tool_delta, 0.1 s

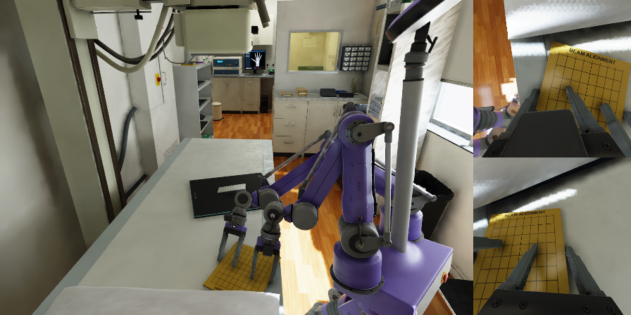R -45 755 777, -28 74 -61, -82 15 56, 58. L 81 755 696, -18 94 -30, -98 -14 16, 57. Camera 775, 0 39 92, 100 1 0

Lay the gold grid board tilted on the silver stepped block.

R499490501501499500498 L496510502498500501498
